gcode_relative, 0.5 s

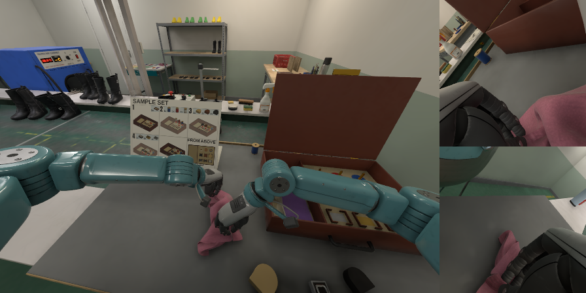R 359 -34 30, 1 0 -100, -19 98 0, 1, tips 16 41 122, 21 57 124, 4 57 125. L 486 24 29, 0 0 -100, -79 61 0, 0, tips 16 -43 122, 21 -56 125, 4 -54 123. Base. Head 0 37. Camera 161 0 489, 80 0 -60, 0 -100 0

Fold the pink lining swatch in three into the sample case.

T1 G91 G1 X-5.0 Y3.1 Z33.6 A-0.6 B0.4 C-2.0 S0.0
T2 G91 G1 X3.0 Y3.6 Z34.3 A-0.1 B0.5 C-4.0 S0.0
